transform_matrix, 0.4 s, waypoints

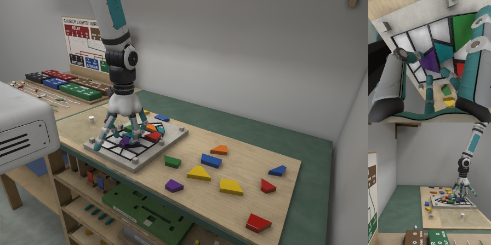R 457 83 63, 0 0 -100, 37 -93 0, 53, tips 0 -34 147, 110 -36 132, 20 28 146, -20 27 147, -111 -36 130. Base. Camera 20 -423 438, 75 49 -44, 57 -82 5
matrix: 0.930 0.367 -0.004 0.457 0.367 -0.930 0.003 0.083 -0.003 -0.004 -1.000 0.063; gripper: 0.053; thumb: 0.000 -0.034 0.147; index: 0.110 -0.036 0.132; middle: 0.020 0.028 0.146; ring: -0.020 0.027 0.147; little: -0.111 -0.036 0.130
base: 0.000 0.000 0.000

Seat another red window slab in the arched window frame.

matrix: 0.930 0.367 -0.005 0.456 0.367 -0.930 0.002 0.081 -0.004 -0.004 -1.000 0.068; index: 0.113 -0.037 0.130; little: -0.112 -0.036 0.130
